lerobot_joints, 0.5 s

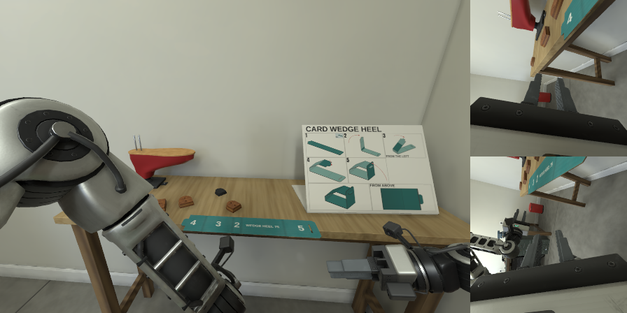R joints 108 91 -130 115 -19 38 -32, 395 -245 26, 38 85 -36, 29 -48 -83, 26. L joints 115 -10 -140 109 60 -100 71, 480 111 29, 79 56 -23, -14 -20 -97, 26. Torso joints 236. Base. Camera 132 -10 372, 94 -10 -32, -10 -99 0
{"right_j1.pos": 108.2, "right_j2.pos": 91.0, "right_j3.pos": -129.9, "right_j4.pos": 114.5, "right_j5.pos": -19.4, "right_j6.pos": 38.1, "right_j7.pos": -32.3, "right_grip.pos": 23, "left_j1.pos": 114.6, "left_j2.pos": -10.4, "left_j3.pos": -140.4, "left_j4.pos": 108.7, "left_j5.pos": 60.5, "left_j6.pos": -99.9, "left_j7.pos": 71.3, "left_grip.pos": 24, "t1.pos": 236.4, "forward.pos": 0.0, "left.pos": 0.0, "turn_left.pos": 0.0}

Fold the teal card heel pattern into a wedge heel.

{"right_j1.pos": 79.5, "right_j2.pos": 84.9, "right_j3.pos": -117.6, "right_j4.pos": 109.8, "right_j5.pos": 45.4, "right_j6.pos": 34.0, "right_j7.pos": -74.8, "right_grip.pos": 23, "left_j1.pos": 102.6, "left_j2.pos": -10.6, "left_j3.pos": -144.8, "left_j4.pos": 100.5, "left_j5.pos": 35.9, "left_j6.pos": -104.4, "left_j7.pos": 63.3, "left_grip.pos": 24, "t1.pos": 237.6, "forward.pos": 0.2, "left.pos": 0.0, "turn_left.pos": 0.0}
